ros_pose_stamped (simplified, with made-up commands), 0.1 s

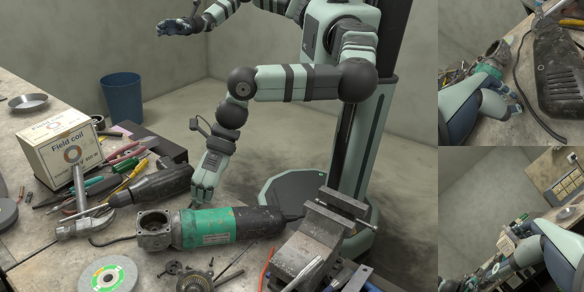R 577 -38 251, -16 99 6, 99 15 7, 81, tips 13 -10 103, 18 89 104, 3 90 105, -11 90 102. L 508 553 14, 14 -6 -99, -41 -91 -1, 6, tips 13 -26 104, 13 -52 105, 6 -37 62, -8 -34 55. Camera 492 1119 505, -4 -85 -53, -100 6 -1
right_pose: {position: {x: 0.5768, y: -0.0384, z: 0.2511}, orientation: {x: -0.427, y: -0.534, z: -0.492, w: 0.539}}
right_gripper: {position: 0.0806}
right_thumb: {thumb_x: 0.0125, thumb_y: -0.0103, thumb_z: 0.1033}
right_index: {index_x: 0.0178, index_y: 0.0890, index_z: 0.1043}
right_middle: {middle_x: 0.0033, middle_y: 0.0896, middle_z: 0.1053}
right_ring: {ring_x: -0.0106, ring_y: 0.0899, ring_z: 0.1022}
left_pose: {position: {x: 0.5082, y: 0.5527, z: 0.0139}, orientation: {x: 0.975, y: -0.207, z: 0.076, w: 0.013}}
left_gripper: {position: 0.0060}
left_thumb: {thumb_x: 0.0130, thumb_y: -0.0260, thumb_z: 0.1039}
left_index: {index_x: 0.0130, index_y: -0.0525, index_z: 0.1053}
left_middle: {middle_x: 0.0055, middle_y: -0.0367, middle_z: 0.0620}
left_ring: {ring_x: -0.0084, ring_y: -0.0337, ring_z: 0.0553}

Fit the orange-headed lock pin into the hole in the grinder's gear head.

right_pose: {position: {x: 0.5770, y: -0.0387, z: 0.2510}, orientation: {x: -0.426, y: -0.534, z: -0.492, w: 0.539}}
left_pose: {position: {x: 0.5081, y: 0.5528, z: 0.0139}, orientation: {x: 0.975, y: -0.207, z: 0.076, w: 0.013}}
left_gripper: {position: 0.0010}
left_thumb: {thumb_x: 0.0124, thumb_y: -0.0291, thumb_z: 0.1039}
left_index: {index_x: 0.0135, index_y: -0.0474, index_z: 0.1053}
left_middle: {middle_x: 0.0055, middle_y: -0.0367, middle_z: 0.0622}
left_ring: {ring_x: -0.0084, ring_y: -0.0337, ring_z: 0.0554}
